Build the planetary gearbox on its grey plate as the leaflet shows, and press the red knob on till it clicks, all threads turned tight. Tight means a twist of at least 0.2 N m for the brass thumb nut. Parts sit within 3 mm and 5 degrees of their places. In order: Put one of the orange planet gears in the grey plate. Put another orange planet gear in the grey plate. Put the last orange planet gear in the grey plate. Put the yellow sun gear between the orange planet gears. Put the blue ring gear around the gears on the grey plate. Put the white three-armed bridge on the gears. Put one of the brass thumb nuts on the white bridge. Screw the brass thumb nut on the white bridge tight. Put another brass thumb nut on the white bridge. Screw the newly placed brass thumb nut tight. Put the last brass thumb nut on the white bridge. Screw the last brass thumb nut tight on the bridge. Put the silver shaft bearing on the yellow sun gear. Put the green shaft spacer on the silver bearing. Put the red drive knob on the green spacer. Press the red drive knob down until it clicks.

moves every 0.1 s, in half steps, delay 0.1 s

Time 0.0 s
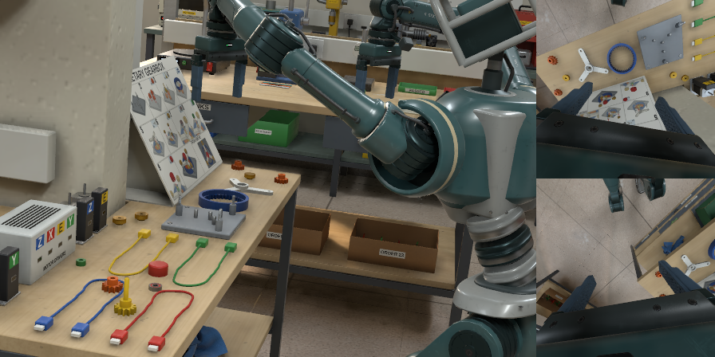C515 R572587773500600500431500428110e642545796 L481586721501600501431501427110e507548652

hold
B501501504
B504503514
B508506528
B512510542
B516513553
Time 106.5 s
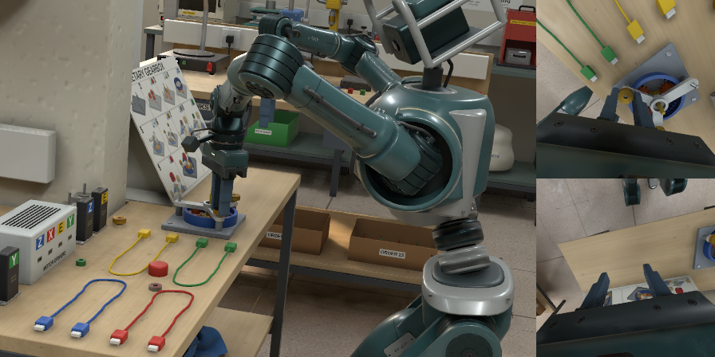C515 R509605754500600500481500402060e562566804 L489633667500600500454500589025e506550600

L500500500500544500500
L500500500500584500500e494514491
L500500500500600500500
L500500500500606500500
L500500500500604500500
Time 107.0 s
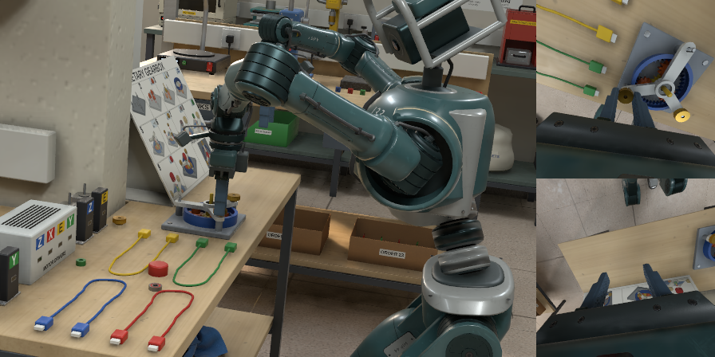C515 R509605754500600500481500402060e562566804 L489633667500600500513500599025e505553598

L500500500500606500500
L500500500500606500500e495516494
L500500500498606499500
L500500500498606499500
L500500500500606500500
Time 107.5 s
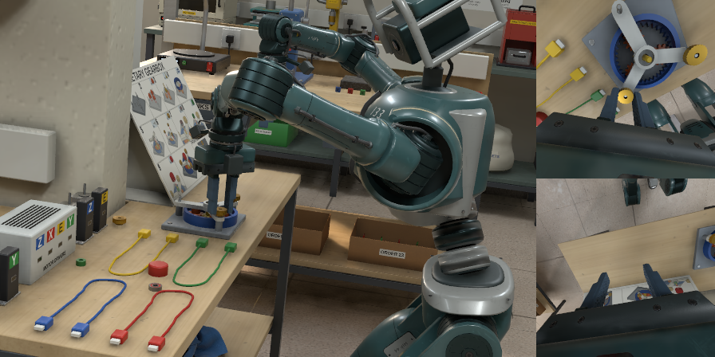C515 R509605754500600500481500402060e562566804 L489633667500600500590500544025e503559596

L500500500500604500500e495516496
L500500500500604500500
L500500500500606500500
L500500500498606499500e497512498
L500500500498606499500
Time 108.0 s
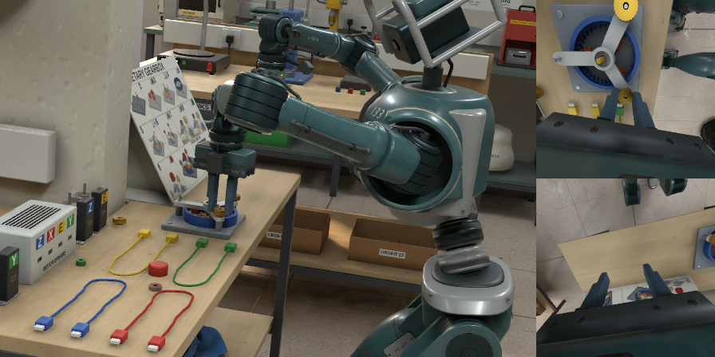C515 R509605754500600500481500402060e562566804 L489633667500600500587500450025e501564594

L499500502498606499500
L499500502498606499500e496512499
L499500502498606499500
L499500502500606500500
L499500502499606502500e497510500
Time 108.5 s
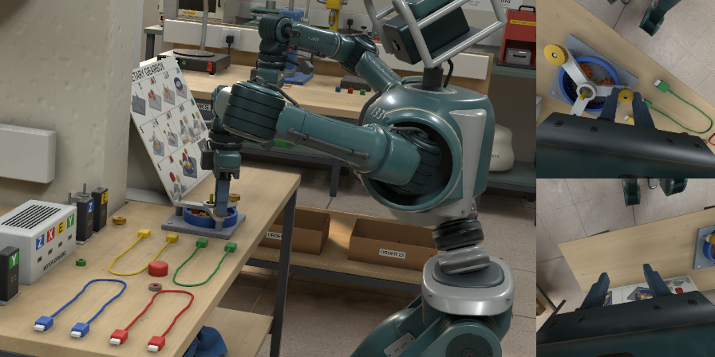C515 R509605754500600500481500402060e562566804 L489633667500600500506500400025e501568594

L499500502499606502500
L499500502499606502500
L499500502497606500500e496508502
L499500502497600500510
L499500502500562500508
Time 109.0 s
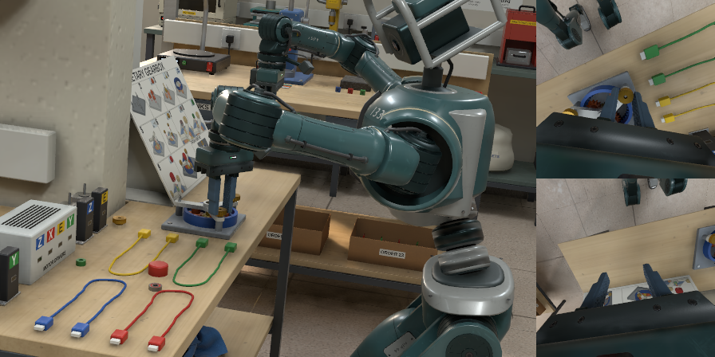C515 R509604754500600500481500402060e562566804 L489633667500600500421500439025e500571593

L500500500500522500500
hold
L500500500
hold
hold
L500500500500456500500
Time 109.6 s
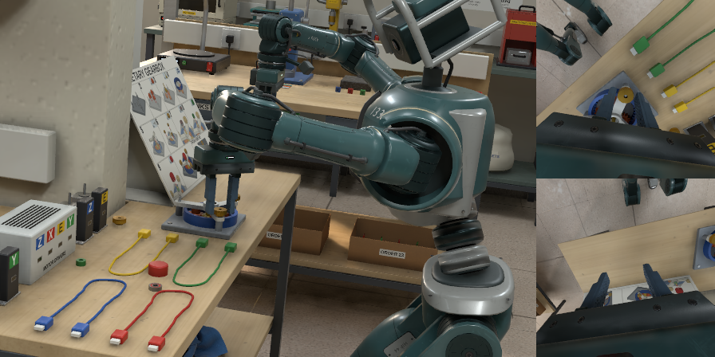C515 R509605754500600500481500402060e562566804 L489633668500600500411500454033e499572593

L500500500500412500500e503486502
L500500500500394500500
L500500500502392501500
L500500500502390501500e503488500
L500500500500392500500
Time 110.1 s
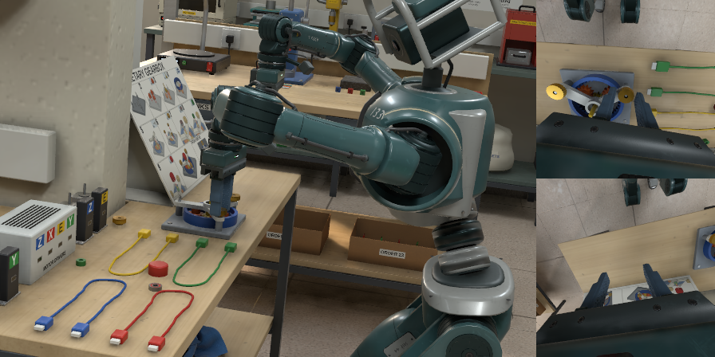C515 R509605754500600500481500402060e562566804 L489633667500600500473500404033e500570593

L502500501500394500500
L500500500500392500500e503486502
L500500500502394501500
L500500500502390501500e506480502
L500500500500390500500
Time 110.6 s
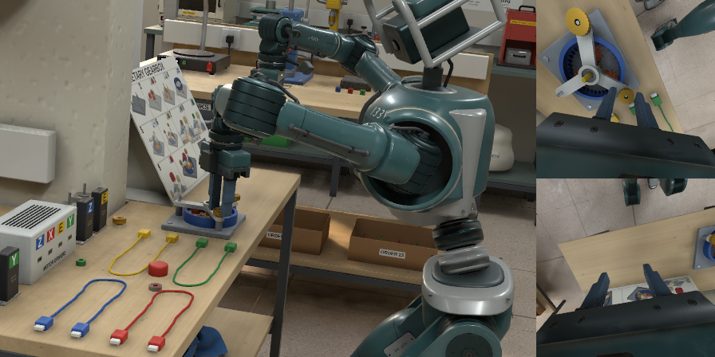C515 R509605754500600500481500402060e562566804 L489633668500600500574500433033e501565594

L500500500501392498500
L500500500502392501500e505484504
L501500498500392500500
L500498500500392500500
L500500500500392500500e506480505
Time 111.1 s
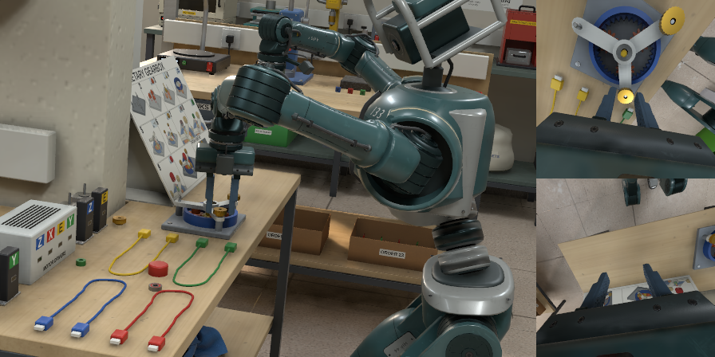C515 R509605754500600500481500402060e562566804 L489633668500600500596500526033e502561595

L500500500502392501500
L500500500502394501500
L500500500500390500500e507478508
L500500500500392500500
L500500500500392500500
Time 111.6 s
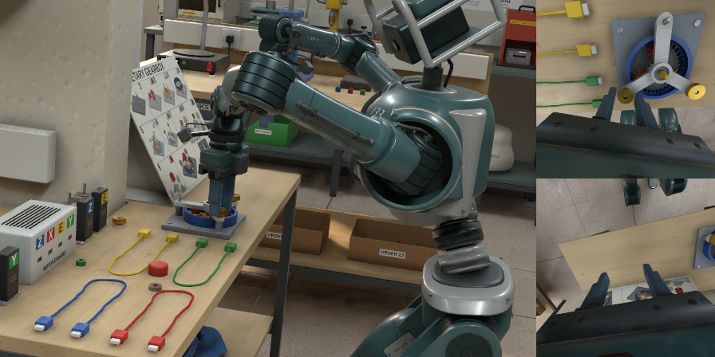C515 R509605754500600500481500402060e562566804 L489633668500600500529500596033e504555597

L500500500500392500500e509476512
L500500500500394500500
L500500500500392500500
L500500500500392500500
L500498500500398500500e513472515
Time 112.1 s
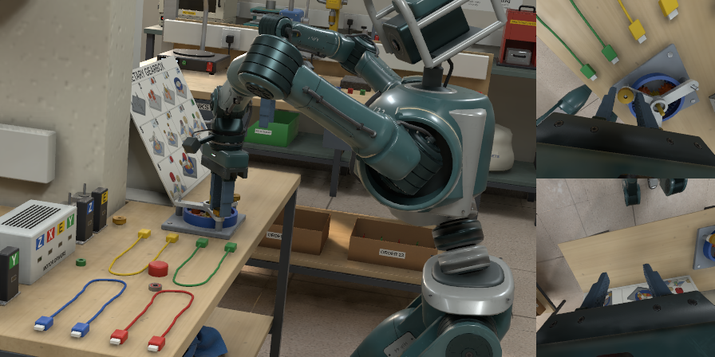C515 R509605754500600500481500402060e562566804 L489633668500600500442500582033e506551600

L500500500500438500500
L500500500500478500500
hold
L500500500500500500467
hold
